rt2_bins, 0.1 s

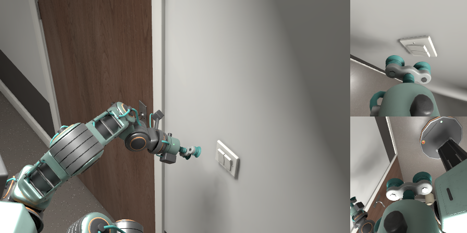R 391 13 1314, -3 24 -97, -61 -78 -17, 40. L 499 440 1220, 82 21 -53, 57 -37 74, 40. Camera 547 -629 2506, -7 68 -73, 99 11 2

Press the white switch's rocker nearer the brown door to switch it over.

0 128 128 128 128 128 128 0 131 128 126 128 128 128 0
